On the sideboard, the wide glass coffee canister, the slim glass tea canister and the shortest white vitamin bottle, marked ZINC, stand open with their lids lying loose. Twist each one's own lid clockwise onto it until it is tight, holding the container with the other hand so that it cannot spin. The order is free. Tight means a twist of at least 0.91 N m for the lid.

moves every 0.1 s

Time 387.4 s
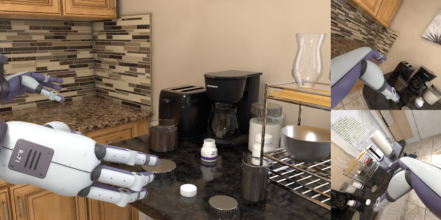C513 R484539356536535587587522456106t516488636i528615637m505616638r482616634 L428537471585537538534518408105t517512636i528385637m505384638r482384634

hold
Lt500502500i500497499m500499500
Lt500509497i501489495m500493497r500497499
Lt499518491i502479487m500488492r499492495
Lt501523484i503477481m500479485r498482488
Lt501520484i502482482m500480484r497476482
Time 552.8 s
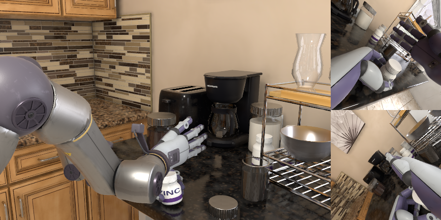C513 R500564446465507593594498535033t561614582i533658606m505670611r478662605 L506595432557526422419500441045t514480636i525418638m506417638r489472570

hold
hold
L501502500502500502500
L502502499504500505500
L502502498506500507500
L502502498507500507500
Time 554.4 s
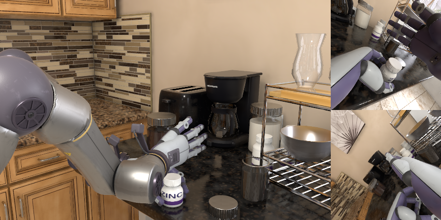C513 R500564446465507594594498535033t561614582i533658606m505670611r478662605 L507597431552544427419498441058t514487637i526412638m506411637r489472574

Lm500494500r500498511
Lm500495500r500499504
Lr500499505
L500500500499500499500t501500500m500498501r500498505
L500500500498500498500r500498506
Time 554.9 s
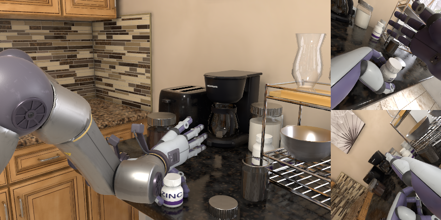C513 R500564446465507594594498535033t561614582i533658606m505670611r478662605 L507597431552544427419498441063t516487637i526410638m505405638r489470586

L500500500496501497500m500503500r500498505
L500501499495501496500m500505500
L499501499494501495500m500505500
L499502498495502495500
L499502498495502496500r500501499
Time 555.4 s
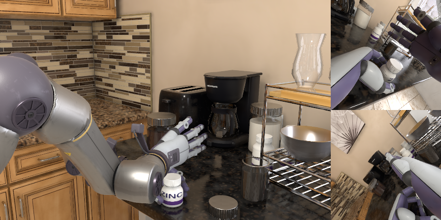C513 R500564446465507594594498535033t561614582i533658606m506670611r478662605 L507596431554534423418500442060t516487637i526410638m505410638r489468591

hold
Lr500501498
Lr500501498
Lt500497500i500503500m500503500
Lt500495500i500505500m500505500
Lm500505500
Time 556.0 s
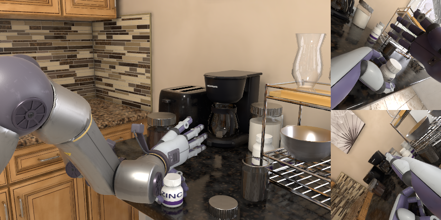C513 R500564446465507594594498535033t561614582i533658606m506670611r478662605 L507596430554531422418500443055t517485637i526413638m506413638r489469589

Lt500496500i500505500m500505500r500500499
Lt500496500i500505500m500499500
Lt500496500i500505500
Li500502500m500504499
Lt501484497i499508498m500511497r500501496
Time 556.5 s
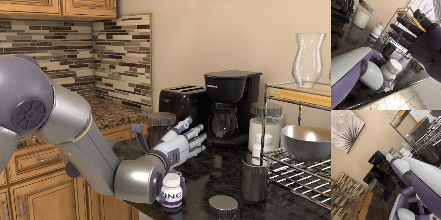C513 R500564446465507594594498535033t561614582i533658606m506670611r478662605 L507596430554531422418500443048t517481637i525417638m506416638r489469589

Lt502473494i499514497m500516496r500502495
Lt502470493i499515497m500515496r500502495
Lt502469492i499516497m500516495r500501495
Lr500501495
Lr500501495
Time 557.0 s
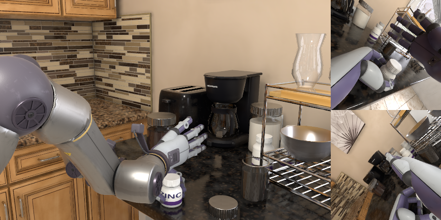C513 R500564446465507594594498535033t561614582i533658606m505670611r478662605 L507596430554531422418500443045t517480637i525419638m506418637r489471581

Lr500501495
Lr500501495
Lr500501495
Lr500501495
Lr500500495
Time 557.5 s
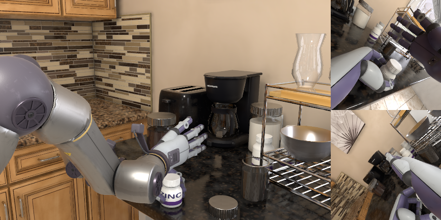C513 R500564446465507594594498535033t561614582i533658606m506670611r478662605 L507596430554531422418500443045t517480637i525419638m506418637r489472574

hold
hold
Ri500498502
Rt502498501i498485513m500491509r500497503
Rt506495503i496464520m500470521r502481516
Rt506494504i495457516m500456521r504457523
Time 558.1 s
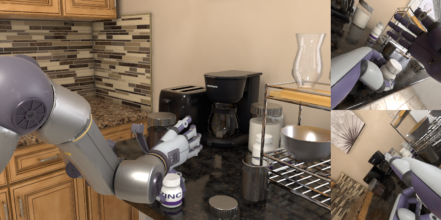C513 R500564446465507594594498535014t565611584i530633623m506650627r479650616 L507596430554531422418500443045t517480637i525419638m505418637r489471572

Rt508494504i496462507m500452512r505446517
Ri498477502m500465504r504455506
Ri499487500
Rt500498501i499492499m500489499
hold
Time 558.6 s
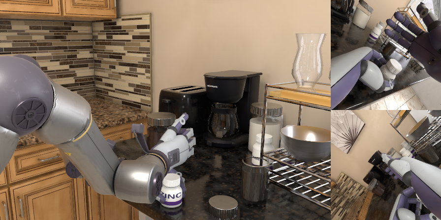C513 R500564446465507594594498535000t570606587i527599626m505604634r484596627 L507596430554531422418500443045t517480637i525419638m505418637r489471572

Ri498480496m500477495r502481496
hold
Ri498483496m500481495r502482495
Ri499484493m500482493r501483493
Ri500496499m500496498r500496499
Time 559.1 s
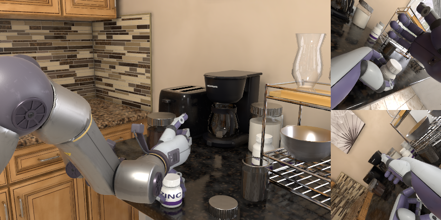C513 R500564446465507594594498535000t571605587i525573619m506575626r486570620 L507596430554531422418500443045t517480637i525419638m506418637r489471572

Rt498501500i500496498m500496498r500496498
Rt496502500i500496497m500495497r500496498
Rt494503499i500494497m500494497
Rt494503499i500495497m500494497r500495497
Rt504498501i500499500m500499499r500498499
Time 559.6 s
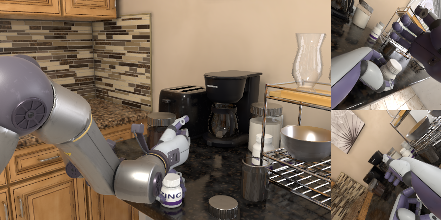C513 R500564446465507594594498535000t565608587i524567616m506569623r487565618 L507596430554531422418500443045t517480637i525419638m505418637r489471572

hold
hold
Ri499490493m500489492r501490492
Ri500498499m500498499r500498499
Rt498501499i500497498m500497498r500498498
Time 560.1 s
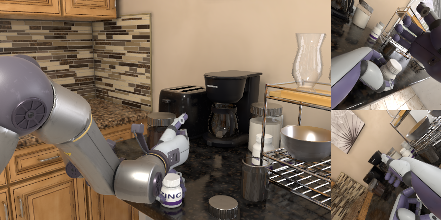C513 R500564446465507594594498535000t571605588i524563614m505564620r487559614 L507596430554531422418500443045t517480637i525419638m505418637r489471572

Rt496502499i500497497m500497497r500497498
Rt495503499i500496497m500495496r500496497
Rt495503499i500495496m500495495r500496496
Rt495502499i500496496m500496496r500496496
Rm500496496
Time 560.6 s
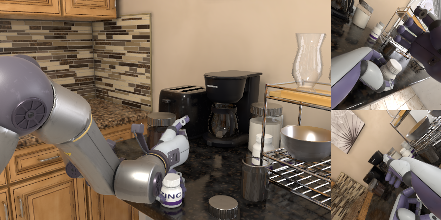C513 R500564446465507594594498535000t564609587i524557609m506558614r487555610 L507596430554531422418500443045t517480637i525419638m506418637r489471572

Rt497501499i500497497m500497497r500498497
Rt508496501m500498499r500498498
Rr500498498
hold
Rt503499501
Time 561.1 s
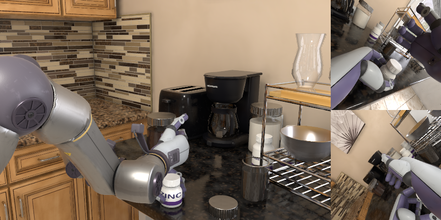C513 R500564446465507594594498535000t570605587i524555607m505555612r488551606 L507596430554531422418500443045t517480637i525419638m506418637r489471572

R500502500i499486485m500484484r501485484
R501505500500502501500
R502509500500504501500m500488486r501489487
R503513500499505501500t499500500i500501501m500501501r500501501
R503514499499505501500t498501500i500501500m500501500r500501500
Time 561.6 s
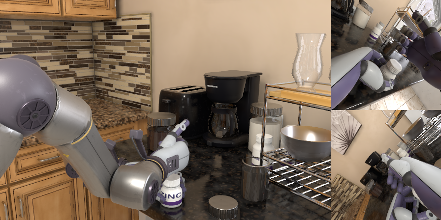C513 R501568446471507595596500529000t570605588i523542594m505541598r489538593 L507596430554531422418500443045t517480637i525419638m505418637r489471572

R502511499500504501500t497501499i500500499m500500499r500500499
R502507500500503500500t496502499i500499498m500499498r500500498
Rt496502499i500499497m500499497r500500498 Lt501470492m500515496r500501498
Rt495502499i500499497m500499497r500500498
Rt495502499i500498495m500498495r500499496
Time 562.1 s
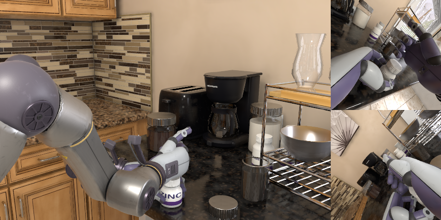C513 R502571446474507596597500526000t564608587i523541590m505540594r488538590 L507596430554531422418500443045t517480637i525419638m505417638r489472570

Rt496502499i500499495m500498495r500499496
Rt497501499i500499495m500499495r500499496
Ri500499495m500499495r500499496
Ri500499495m500499495r500499496
Rt499500500m500499495r500499496
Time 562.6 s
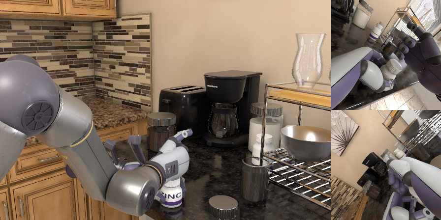C513 R502570446474507596597500526000t560610585i523539584m505538586r489536583 L507596430554531422418500443045t517480637i525419638m506417638r489472570

Ri500499495m500499495r500499496
Rm500499495r500499496 L499502499499500500500
Ri500499495m500499495r500499496
Rm500499495r500499496
R500500500500501500500t501500500i500501499m500501499r500501499
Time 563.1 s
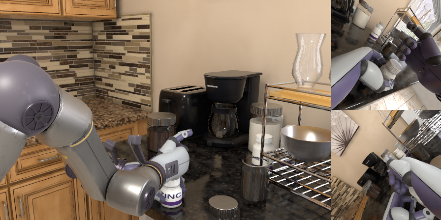C513 R502570446474507596597500526000t559610585i523536581m505535583r489534581 L507596430554530422418500443045t517480637i525418638m506417638r489472570

R501501500500503500500t505498501i500505510m500507513r500505510
R502502500500506500500t510496502i501513521m500517526r499514521
R503502500500508501500t510496502i501516521m500514523r499512521
R504502500500509500500i501513515m500509514
R505502499500510500500i500508508m500508507r500507508
